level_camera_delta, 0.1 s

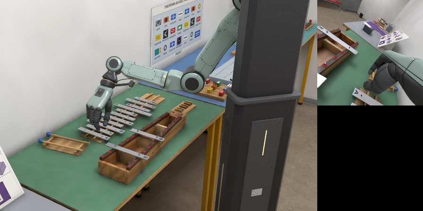R -221 890 1605, -1 100 -3, -53 -3 -85, 15, tips 20 33 149, 20 80 151, 8 53 89, -14 48 80. Base. Camera 994, 1 44 90, 100 -3 0

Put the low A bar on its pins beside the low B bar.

R473519538501500501501t500499500i500500500m500500500r500500500 B500500500
